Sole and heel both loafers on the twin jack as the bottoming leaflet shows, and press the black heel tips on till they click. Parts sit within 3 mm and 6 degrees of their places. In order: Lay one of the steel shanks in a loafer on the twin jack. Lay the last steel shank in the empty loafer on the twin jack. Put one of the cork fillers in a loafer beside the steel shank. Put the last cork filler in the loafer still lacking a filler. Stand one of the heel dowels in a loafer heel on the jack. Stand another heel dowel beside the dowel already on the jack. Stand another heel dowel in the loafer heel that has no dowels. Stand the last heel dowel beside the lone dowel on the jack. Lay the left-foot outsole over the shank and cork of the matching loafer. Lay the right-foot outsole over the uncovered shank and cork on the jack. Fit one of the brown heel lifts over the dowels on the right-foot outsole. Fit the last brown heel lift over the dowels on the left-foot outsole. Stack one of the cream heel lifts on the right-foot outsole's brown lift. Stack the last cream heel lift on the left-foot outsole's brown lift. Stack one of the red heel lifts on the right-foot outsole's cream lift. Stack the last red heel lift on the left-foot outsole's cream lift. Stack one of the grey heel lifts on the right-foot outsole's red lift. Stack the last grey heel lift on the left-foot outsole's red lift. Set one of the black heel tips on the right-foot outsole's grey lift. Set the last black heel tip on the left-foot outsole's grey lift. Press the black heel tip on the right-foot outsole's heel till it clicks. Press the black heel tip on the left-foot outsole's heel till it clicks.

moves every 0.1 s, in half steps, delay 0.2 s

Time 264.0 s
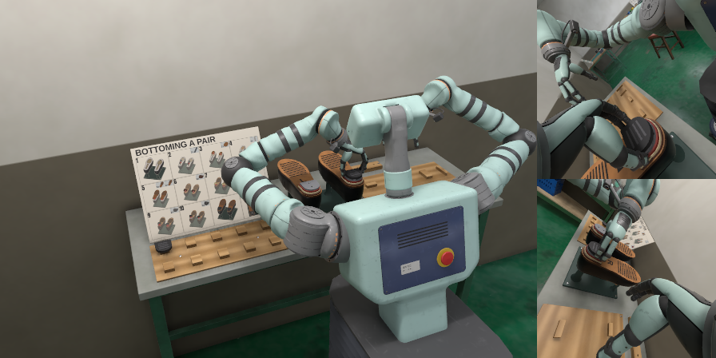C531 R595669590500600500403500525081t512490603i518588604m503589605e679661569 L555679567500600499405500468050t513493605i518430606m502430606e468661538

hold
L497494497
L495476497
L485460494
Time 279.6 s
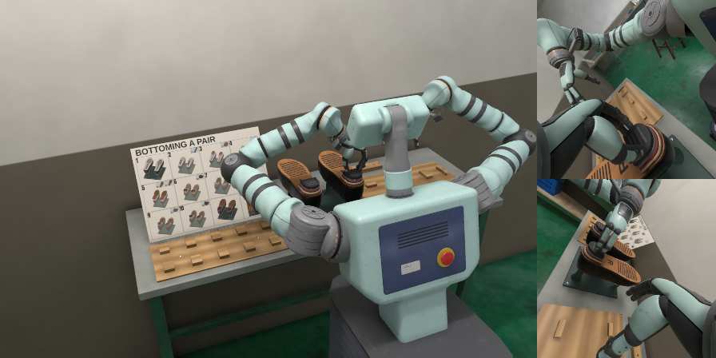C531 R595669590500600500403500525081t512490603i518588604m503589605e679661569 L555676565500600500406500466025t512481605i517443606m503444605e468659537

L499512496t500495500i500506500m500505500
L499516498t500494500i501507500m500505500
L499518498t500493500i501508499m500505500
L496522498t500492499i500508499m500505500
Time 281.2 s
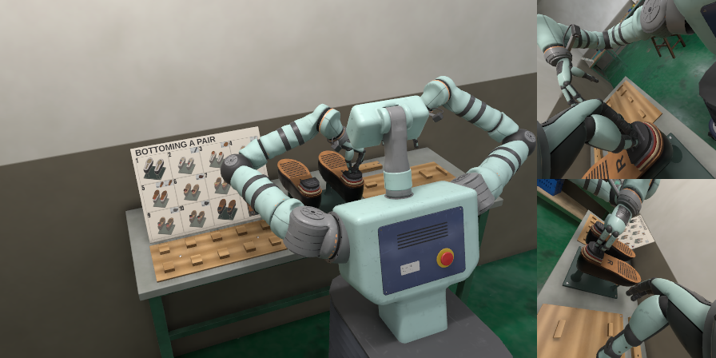C531 R595669591500600500403500525081t512490603i518588604m503589605e679661569 L554676565499600500406499466000t512464604i519461605m504461604e468658537

L439496475t503486493i499509495m500504498
L438498478t501495497i500503499m499502500
L438498478t501502500i503498501m498499501
L438498478498498501500t502503500i504497502m499499501
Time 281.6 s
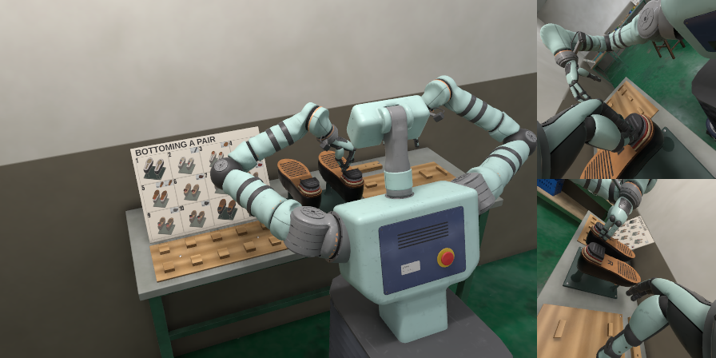C531 R595668590500600500403500525081t512490603i518588604m503589605e679661569 L543674560500600501406501466000t510461602i515462604m504459604e458659528

L440498477t501503500i502497501
L440498477t500503500i501498501
L444500478
L452502482
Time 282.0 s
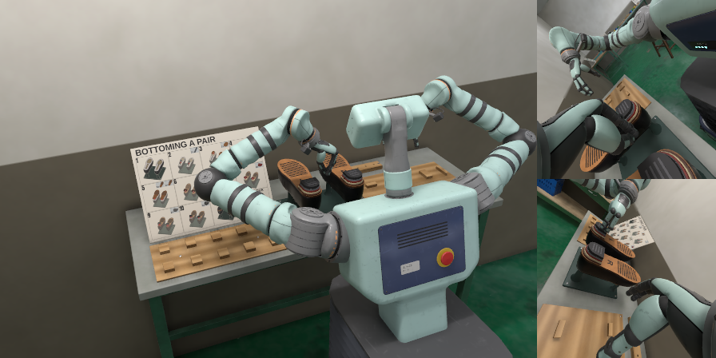C531 R595669590500600500403500525081t512490603i518588604m503589605e679661569 L530674556500600501406500465000t510462602i519460605m502458606e449661516

L470508488
L487514493
L497514497
L500510497t500500501m501501499
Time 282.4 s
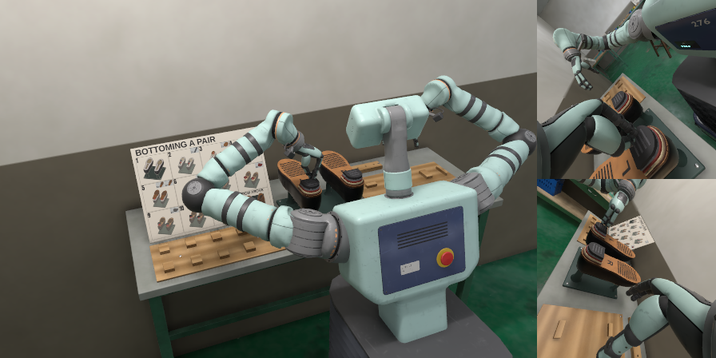C531 R595669590500600500403500525081t512490603i518588604m503589605e679661569 L522676553500600500406500465000t510464602i520459605m502458606e445662508

L500510497i500501500
L499512498t500499500
L499514498
L497518497i499500500
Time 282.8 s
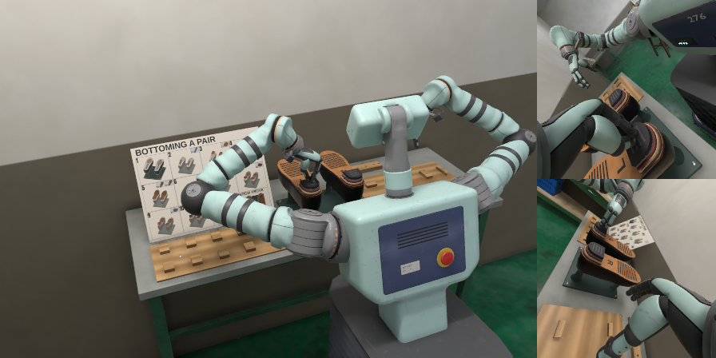C531 R595669590500600500403500525081t512490603i518588604m503589605e679661569 L522677553500600501406500465000t511464603i520459605m503459605e445663508

L497522497
L497524497
L496524498t501493498i499504499m500501500
Lt504479490i498513493m501506497
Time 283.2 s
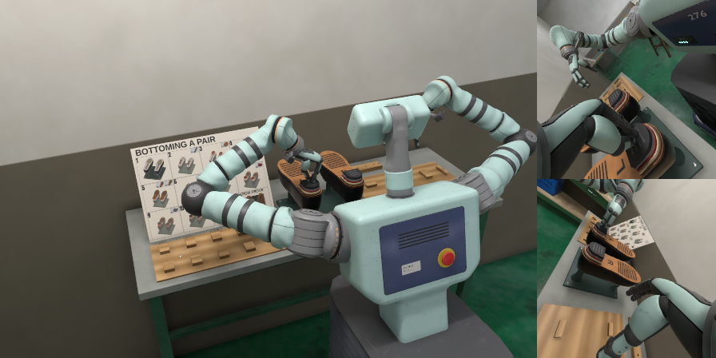C531 R596669590500600500403500525081t512490603i518588604m503589605e679661569 L522678553500600501406501465000t510465602i519461605m503460604e445663508

Lt506468480i497521487m501510494
Lt506468480i497521486m501510494
L490520500t506471482i498520488
L486502499500498500500t503487494i500504498m499497501
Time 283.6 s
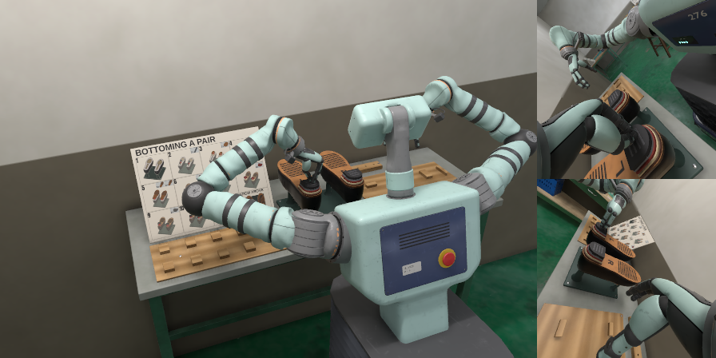C531 R596669590500600500403500525081t512490603i518588604m503589605e678661569 L523678553500600501406500465000t511460601i517463604m504460603e445664508

L477482498500494500500t501522505i501474505m499471505
L455472492500486500500t500545504i501456503m499456503
L437470486500476500500t500551502i501457501
L427480482500470500500t502536498i499468496m501478498
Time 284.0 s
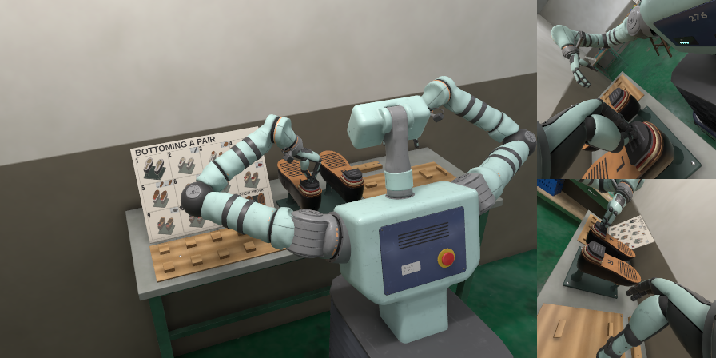C531 R595669591500600500403500525081t512490603i518588604m503589605e678661569 L519676553500600500408500462004t511465603i519452607m503445607e443662504

L418490484501470502500m501489497
L415492487498470501500
L414492489498468501500i499497499
L416488488498468501500
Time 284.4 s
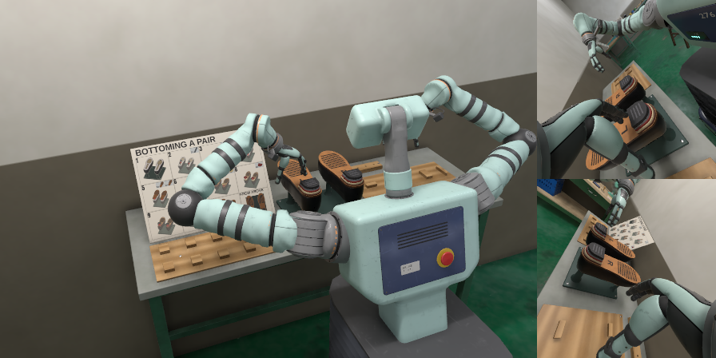C531 R595668590500600500403500525081t512490603i518588604m503589605e679661569 L502673550501600501418501442081t513509604i518413605m504413606e440657484

L419484486498468501500
L429484488501472502500
L442488488501478502500
L457490491500484503500
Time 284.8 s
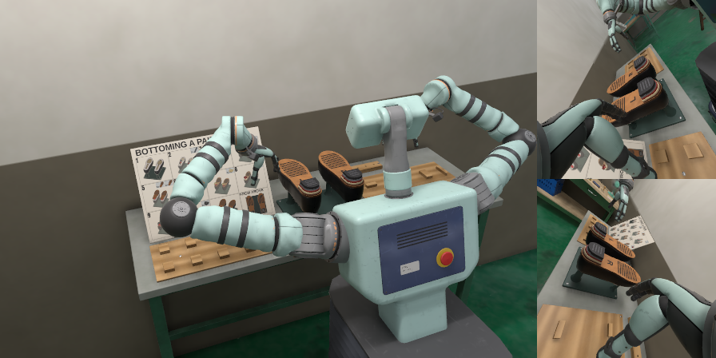C531 R595669590500600500403500525081t512490603i518588604m503589605e679661569 L484670548501600500434501425081t513510603i518411604m504411605e443648465

L471492493498490501500
L486496496500494500500
hold
L500498497
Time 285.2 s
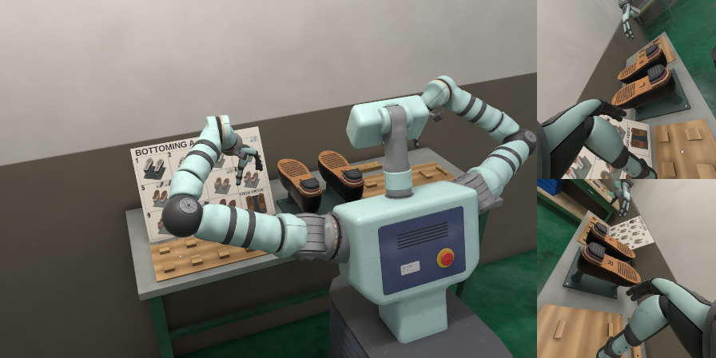C531 R595669590500600500403500525081t512490603i518588604m503589605e679661569 L475669547500600500443500418081t513510603i518411604m504411605e446643459

hold
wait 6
L502500496
hold
hold
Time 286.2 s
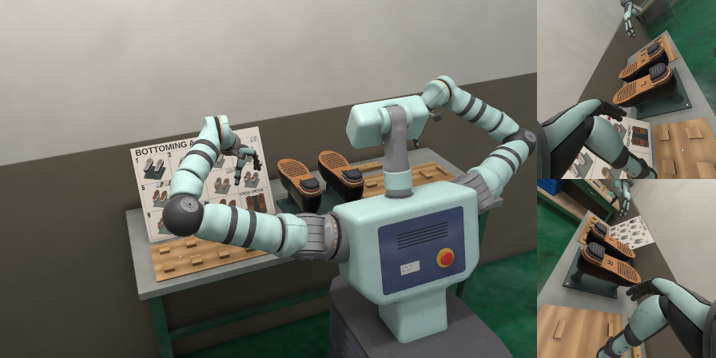C531 R595669590500600500403500525081t512490603i518588604m503589605e679661569 L475669547500600500443500418081t513510603i518411604m504411605e446642459

hold
hold
hold
hold
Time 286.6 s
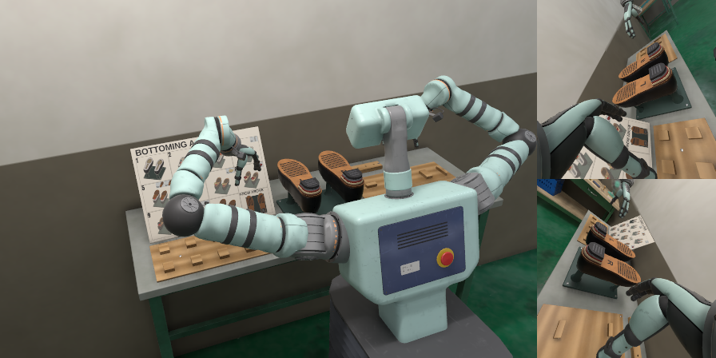C531 R595669590500600500403500525081t512490603i518588604m503589605e679661569 L475669547500600500443500418081t513510603i518411604m504411605e446642459

hold
hold
hold
hold
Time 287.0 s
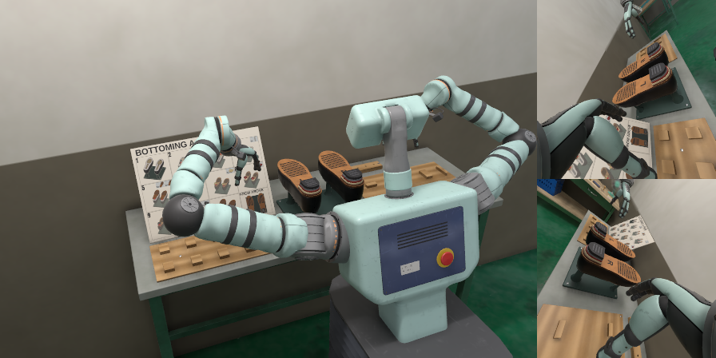C531 R595669590500600500403500525081t512490603i518588604m503589605e679661569 L475669547500600500443500418081t513510603i518411604m504411605e446642459

done
